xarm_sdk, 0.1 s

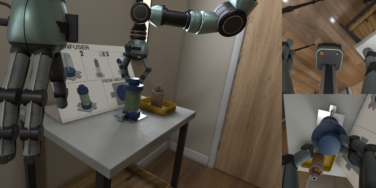R 460 -434 157, 0 0 -100, 88 -48 0, 34, tips 0 -26 145, 12 25 146, -12 25 146. L 622 30 188, 0 0 -100, 0 -100 0, 126, tips 0 75 145, 12 -74 147, -12 -74 147. Base. Camera 534 277 297, -14 -95 -27, -99 12 9
right.set_servo_cartesian([459.7, -433.9, 156.6, -179.7, -0.1, 61.6])
right.set_gripper_position(232)
right.move_thumb(0.0, -26.4, 144.7)
right.move_index(11.5, 25.2, 145.8)
right.move_middle(-11.5, 25.0, 145.7)
left.set_servo_cartesian([622.1, 30.2, 187.6, -179.9, 0.2, 0.0])
left.set_gripper_position(850)
left.move_thumb(0.0, 75.1, 145.4)
left.move_index(11.5, -74.1, 146.5)
left.move_middle(-11.5, -74.1, 146.5)
base.move(0.0, 0.0, 0.0)

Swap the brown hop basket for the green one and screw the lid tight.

right.set_servo_cartesian([459.8, -435.0, 157.3, -179.9, 0.1, 31.8])
right.set_gripper_position(132)
right.move_thumb(0.0, 0.3, 133.8)
right.move_index(11.5, 4.4, 138.9)
right.move_middle(-11.5, 5.1, 139.2)
left.set_servo_cartesian([622.1, 30.3, 187.6, -179.9, 0.1, 0.0])
base.move(0.1, 0.0, 0.0)
